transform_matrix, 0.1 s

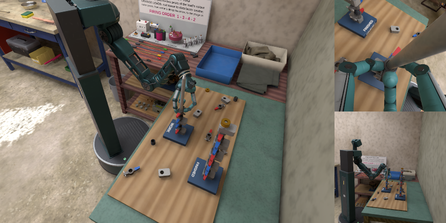R 169 -536 187, -54 -43 -73, -54 84 -9, 27, tips 0 -22 143, 19 11 156, 19 -11 99. Base. Camera -241 -1007 842, 39 56 -73, 83 -56 2
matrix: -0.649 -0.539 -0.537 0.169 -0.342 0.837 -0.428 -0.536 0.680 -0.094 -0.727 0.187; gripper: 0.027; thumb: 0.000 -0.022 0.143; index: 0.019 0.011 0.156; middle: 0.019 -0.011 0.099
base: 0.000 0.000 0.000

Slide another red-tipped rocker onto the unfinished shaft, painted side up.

matrix: -0.650 -0.539 -0.536 0.169 -0.343 0.837 -0.426 -0.536 0.678 -0.093 -0.729 0.187; gripper: 0.030; thumb: 0.000 -0.030 0.144; index: 0.024 0.014 0.156; middle: 0.019 -0.010 0.099
